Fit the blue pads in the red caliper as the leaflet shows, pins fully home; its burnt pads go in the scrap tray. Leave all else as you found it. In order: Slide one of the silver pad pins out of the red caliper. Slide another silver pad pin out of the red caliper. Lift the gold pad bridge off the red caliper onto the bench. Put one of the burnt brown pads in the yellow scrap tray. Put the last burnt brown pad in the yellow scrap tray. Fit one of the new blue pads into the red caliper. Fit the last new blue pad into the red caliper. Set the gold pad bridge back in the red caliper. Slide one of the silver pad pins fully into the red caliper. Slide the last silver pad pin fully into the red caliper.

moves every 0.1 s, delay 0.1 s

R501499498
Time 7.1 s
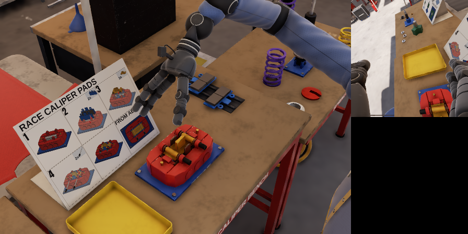C542 R486667443457556429440541569152t500408677i515590678m485590678e587672572

R501496498
R500489499e502493501
R500481499e502483501
R501474498e502477501
R501474497e502477501
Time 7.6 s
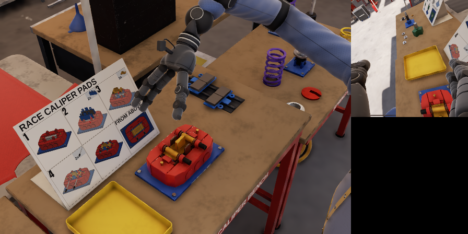C542 R486660443457556429440542569152t500408677i515590678m485590678e587666572

R500475498e502478501
R500480499e503482501
R501488499e503491501
hold
hold
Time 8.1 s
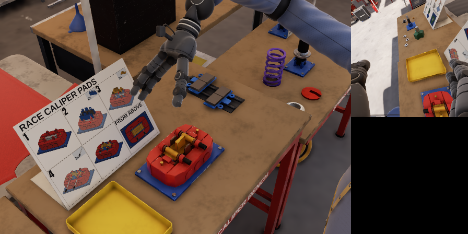C542 R486652443457556429440541569152t500408677i515590678m485590678e587657572

R500500498
hold
hold
B496503497
B487509489
B476517478
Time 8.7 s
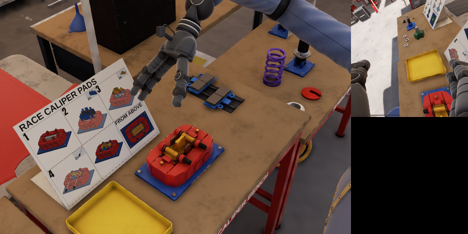C542 R486653443457556429441542569152t500408677i515590678m485590678e588658572

B466525469
B457531462
B452536457
B450538454
B451537455
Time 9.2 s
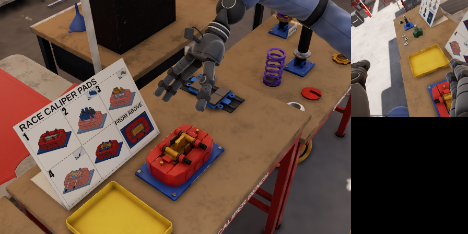C542 R503652439449556435449541575152t500408677i515590678m485590678e618657556

B454534458
B460529464
B469522473
B481513483
hold
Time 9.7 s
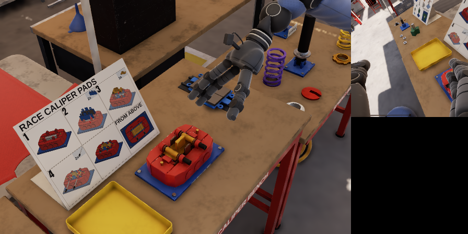C542 R523652433441556442460541582152t500408677i515590678m485590678e653658533

hold
hold
hold
hold
hold
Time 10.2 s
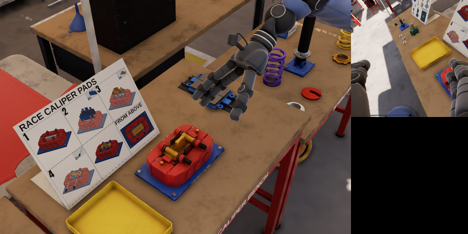C542 R524653434440556443461542582152t500408677i515590678m485590678e656658531

hold
hold
R499502499501501500500t500506500i500494500m500494500
R498505499503503500500t500512500i500488500m500488500
R496510500506505500500t500511500i500489500m500489500
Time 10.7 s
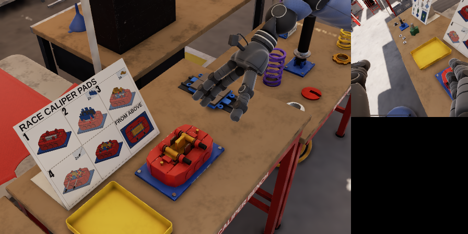C542 R524653434440556443461541582152t500410677i515588678m485588678e656658531

R494515502508507500500t500509499i500490499m500490499
R493521504510510500500t500507499i500489499m500489499
R493526506512512500500t500506500i500489500m500489500
R494528507514513500500t500506500i500488500m500488500
R495531508514513500500t500507500i500488500m500488500
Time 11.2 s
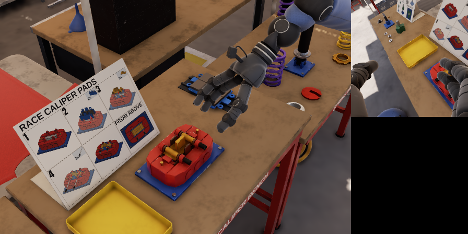C542 R520663436433563461473528592121t500426677i515569678m485569678e654654531

R497531509514513500500t500508500i500488500m500488500e492485497
R499532511515514501500t500508500i500488500m500488500e494473496
R502531511515514501500t500509500i500488500m500488500e494466495
R504530511515514501500t500509500i500488500m500488500e490461492
R506529512514514501500t500510500i500488500m500488500e487454488
